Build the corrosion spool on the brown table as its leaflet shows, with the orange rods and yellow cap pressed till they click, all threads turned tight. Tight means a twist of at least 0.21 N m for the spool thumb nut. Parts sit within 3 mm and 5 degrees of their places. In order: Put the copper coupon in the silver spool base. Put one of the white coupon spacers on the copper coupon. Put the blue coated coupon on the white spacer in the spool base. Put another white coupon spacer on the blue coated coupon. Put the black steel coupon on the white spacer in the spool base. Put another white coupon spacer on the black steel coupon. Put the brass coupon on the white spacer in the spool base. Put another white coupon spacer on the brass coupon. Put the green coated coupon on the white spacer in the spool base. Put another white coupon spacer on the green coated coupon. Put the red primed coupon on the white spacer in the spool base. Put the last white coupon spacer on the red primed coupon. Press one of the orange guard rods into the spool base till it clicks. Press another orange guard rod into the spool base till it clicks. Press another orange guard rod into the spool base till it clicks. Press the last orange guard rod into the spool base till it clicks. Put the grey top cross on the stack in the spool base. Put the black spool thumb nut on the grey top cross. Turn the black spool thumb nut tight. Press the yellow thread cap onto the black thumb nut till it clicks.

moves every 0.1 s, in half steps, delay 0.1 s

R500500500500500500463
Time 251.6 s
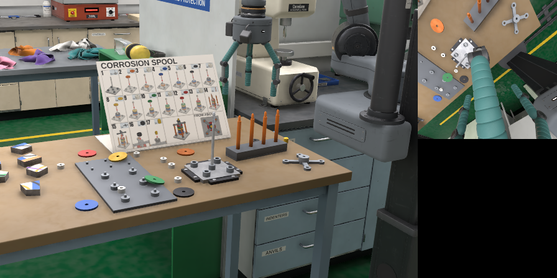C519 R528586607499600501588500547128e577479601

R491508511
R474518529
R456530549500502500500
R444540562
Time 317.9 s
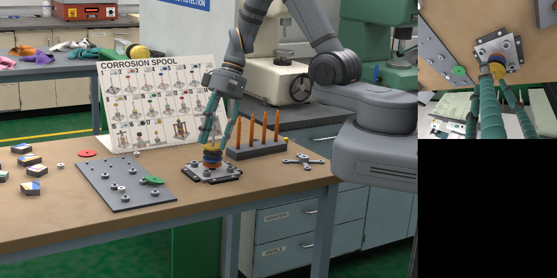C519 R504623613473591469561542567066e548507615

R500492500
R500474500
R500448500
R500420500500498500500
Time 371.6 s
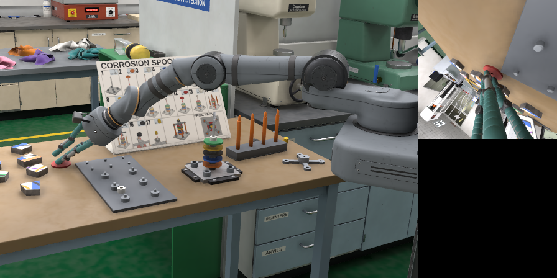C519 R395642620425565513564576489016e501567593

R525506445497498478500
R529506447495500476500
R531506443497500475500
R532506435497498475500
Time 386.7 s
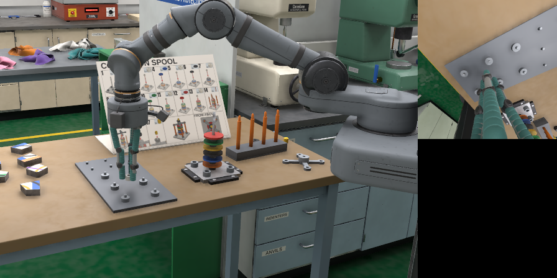C519 R453634579499600500430499571018e504534574

R576444554
R576444554
R576444554
R576444554
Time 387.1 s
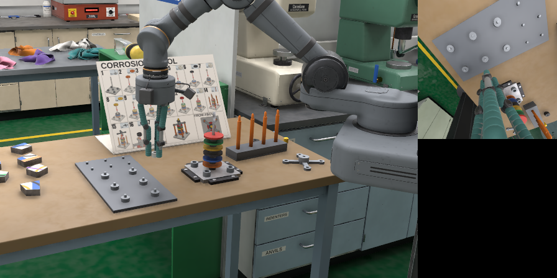C519 R471620592499600500430499572018e521515584

R576444554
R574446555
R574446555
R574444555499500498500
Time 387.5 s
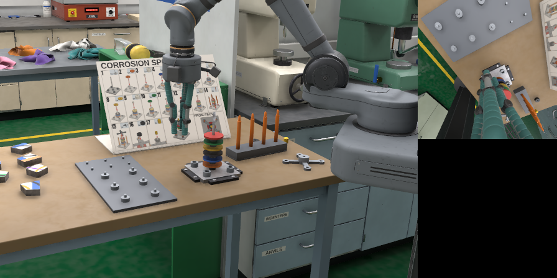C519 R485610602499600500430499572018e533507588

R573446554
R563454546
R548464537
R531476522
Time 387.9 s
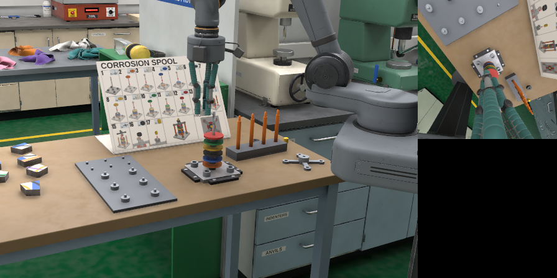C519 R501598614499600500430499572018e551499593

R517488513
R506496505
R501498502
hold
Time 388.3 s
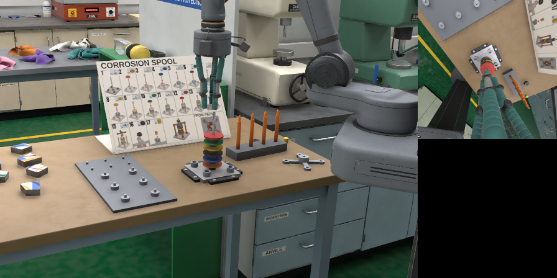C519 R503596615500600500430500572018e552498594

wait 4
R509502506
R516504508
R515504507
R508506504
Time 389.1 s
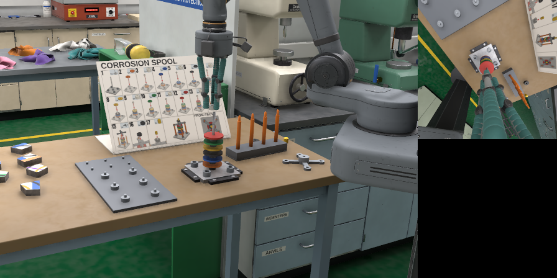C519 R505597616500600500430500572018e553498594

R501506502
R500506500
R500506500
R500508500
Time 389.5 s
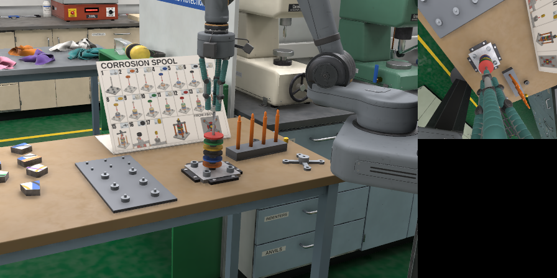C519 R506598616500600500430500572018e554498594

R500510500
R500514500
R500528500
R500542500
